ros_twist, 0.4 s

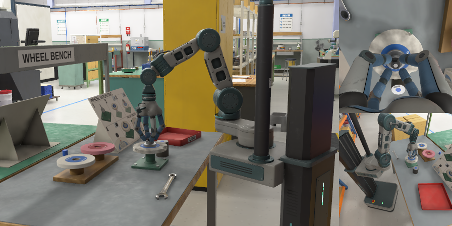R 456 210 128, 0 0 -100, 90 -44 0, 30, tips 0 -25 157, 25 0 157, 0 25 158, -24 0 157. Base. Camera -748 1356 550, 68 -71 -19, -73 -69 -1

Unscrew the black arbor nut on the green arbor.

twist: {linear: {x: -0.001, y: -0.001, z: 0.000}, angular: {x: 0.00, y: 0.00, z: -2.19}}
gripper: {position: 0.025}
thumb: {thumb_x: 0.000, thumb_y: 0.013, thumb_z: 0.000}
index: {index_x: -0.012, index_y: 0.000, index_z: 0.000}
middle: {middle_x: 0.000, middle_y: -0.011, middle_z: 0.000}
ring: {ring_x: 0.011, ring_y: 0.000, ring_z: 0.000}
cmd_vel: {linear: {x: 0.000, y: 0.000}, angular: {z: 0.000}}
